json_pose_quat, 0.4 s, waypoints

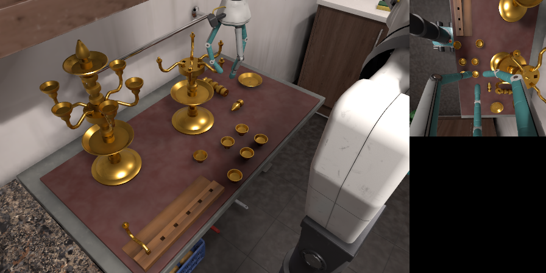R 452 -215 314, 0 2 -100, 89 -45 -1, 31, tips 0 -22 199, 19 10 199, -19 11 199. Base. Camera -21 363 791, 50 -51 -70, -71 -70 1
{"arm": {"position": [0.452, -0.215, 0.314], "rotation": [0.007, -0.851, -0.525, -0.006], "gripper": 0.031, "thumb": [0.000, -0.022, 0.199], "index": [0.019, 0.010, 0.199], "middle": [-0.019, 0.011, 0.199]}, "base": [0.000, 0.000, 0.000]}

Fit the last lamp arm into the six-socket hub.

{"arm": {"position": [0.395, -0.090, 0.220], "rotation": [0.006, -0.784, -0.621, -0.004], "thumb": [0.000, -0.021, 0.199], "middle": [-0.020, 0.011, 0.199]}}
